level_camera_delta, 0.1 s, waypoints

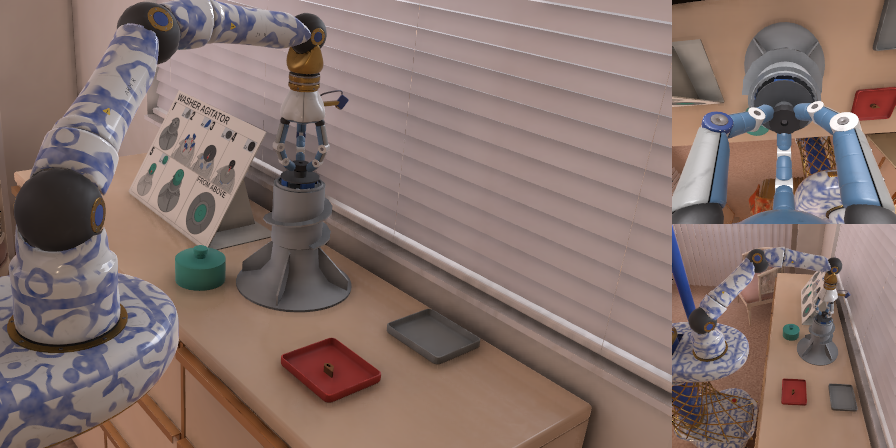R -37 472 1413, 1 100 1, 5 1 -100, 26, tips 0 -21 145, 19 10 146, -17 10 145. Base. Camera 741, 3 39 92, 100 -7 0

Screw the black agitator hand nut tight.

R500502499499560501487t500521489i471484481m526485482 B500500500
